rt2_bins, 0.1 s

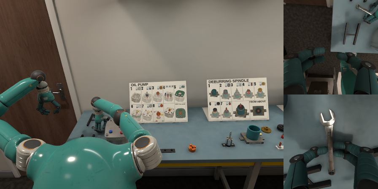R 593 103 0, 1 -1 -100, -95 31 -1, 12, tips 0 -15 129, 12 15 131, -12 14 130. L 439 335 251, 1 -1 -100, 0 -100 1, 26, tips 0 22 129, 12 -21 130, -12 -21 131. Base. Camera -464 -270 828, 89 6 -46, 4 -100 -6

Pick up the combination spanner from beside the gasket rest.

0 128 128 128 128 128 128 244 128 129 128 128 127 128 128 127 128 128 128 128 128 128 128 202 128 128 128 128 128 128 128 128 128 128 128 128
